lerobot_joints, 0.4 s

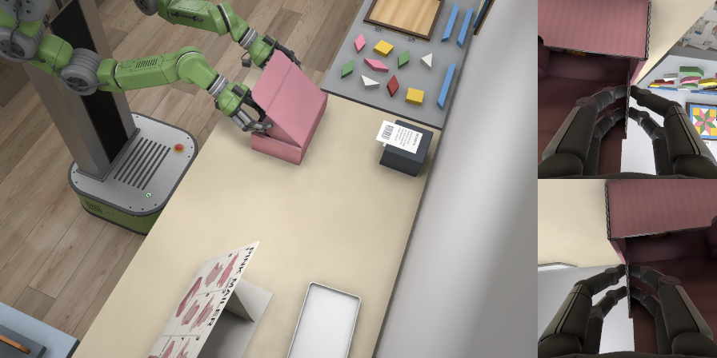R joints -18 -28 65 72 -4 -61 -47, 629 -96 121, 86 -2 -51, 6 100 7, 0, tips 19 -6 146, 18 7 146, -18 8 146, -18 -5 146. L joints -16 -26 59 78 -2 -63 -48, 629 105 122, 86 2 -51, -6 100 -7, 0, tips 18 8 146, 18 -6 146, -18 -7 146, -18 6 146. Torso joints 665. Base. Camera 939 -876 1179, -19 50 -85, 92 39 2
{"right_j1.pos": -17.5, "right_j2.pos": -28.5, "right_j3.pos": 64.7, "right_j4.pos": 72.0, "right_j5.pos": -3.8, "right_j6.pos": -61.1, "right_j7.pos": -46.7, "right_grip.pos": 0, "right_thumb_x.pos": 18.5, "right_thumb_y.pos": -6.3, "right_thumb_z.pos": 145.9, "right_index_x.pos": 18.4, "right_index_y.pos": 6.9, "right_index_z.pos": 146.1, "right_middle_x.pos": -18.4, "right_middle_y.pos": 8.1, "right_middle_z.pos": 145.8, "right_ring_x.pos": -18.4, "right_ring_y.pos": -5.1, "right_ring_z.pos": 146.4, "left_j1.pos": -16.3, "left_j2.pos": -25.9, "left_j3.pos": 58.6, "left_j4.pos": 77.6, "left_j5.pos": -1.7, "left_j6.pos": -62.9, "left_j7.pos": -47.7, "left_grip.pos": 0, "left_thumb_x.pos": 18.2, "left_thumb_y.pos": 7.5, "left_thumb_z.pos": 145.7, "left_index_x.pos": 18.4, "left_index_y.pos": -5.6, "left_index_z.pos": 145.9, "left_middle_x.pos": -18.4, "left_middle_y.pos": -7.1, "left_middle_z.pos": 146.3, "left_ring_x.pos": -18.4, "left_ring_y.pos": 6.1, "left_ring_z.pos": 146.3, "t1.pos": 665.4, "forward.pos": 0.0, "left.pos": 0.0, "turn_left.pos": 0.0}

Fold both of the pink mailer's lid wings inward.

{"right_j1.pos": -17.9, "right_j2.pos": -30.4, "right_j3.pos": 60.6, "right_j4.pos": 74.2, "right_j5.pos": -10.8, "right_j6.pos": -51.2, "right_j7.pos": -47.1, "right_grip.pos": 0, "right_thumb_x.pos": 18.6, "right_thumb_y.pos": 8.9, "right_thumb_z.pos": 138.4, "right_index_x.pos": 18.4, "right_index_y.pos": -14.4, "right_index_z.pos": 134.6, "right_middle_x.pos": -18.4, "right_middle_y.pos": -13.7, "right_middle_z.pos": 134.0, "right_ring_x.pos": -18.4, "right_ring_y.pos": 16.8, "right_ring_z.pos": 134.0, "left_j1.pos": -16.7, "left_j2.pos": -27.8, "left_j3.pos": 54.5, "left_j4.pos": 79.7, "left_j5.pos": -8.7, "left_j6.pos": -52.7, "left_j7.pos": -48.6, "left_grip.pos": 0, "left_thumb_x.pos": 18.3, "left_thumb_y.pos": -7.2, "left_thumb_z.pos": 138.0, "left_index_x.pos": 19.4, "left_index_y.pos": 13.5, "left_index_z.pos": 135.8, "left_middle_x.pos": -17.4, "left_middle_y.pos": 15.9, "left_middle_z.pos": 133.3, "left_ring_x.pos": -17.4, "left_ring_y.pos": -15.9, "left_ring_z.pos": 134.3, "t1.pos": 665.5, "forward.pos": 0.0, "left.pos": 0.1, "turn_left.pos": 0.0}
